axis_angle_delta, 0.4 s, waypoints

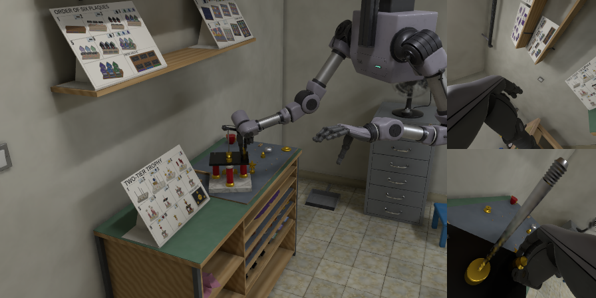R 500 -380 181, 1 0 -100, -50 -86 -1, 22, tips 14 28 124, 22 64 125, 5 65 125, -12 42 56, -28 39 51. L 422 285 427, 76 4 -65, -65 20 -74, 96, tips 15 12 123, 26 -105 124, 5 -106 125, -16 -106 122, -40 -102 103. Base. Camera 1111 1415 975, -25 -89 -38, -96 29 -4

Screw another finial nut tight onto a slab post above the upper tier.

right position: -0.1 0.1 0.0; rotation: 0.00 0.01 1.00 50.7; gripper: 2.3; thumb: 0.0 0.0 0.0; index: 0.0 0.1 0.0; middle: 0.0 0.0 -0.1; ring: 0.0 0.0 0.0; little: 0.0 0.0 0.0
left position: -0.1 0.0 0.0; rotation: -0.25 0.89 -0.39 0.1
base: 0.0 0.0 0.0
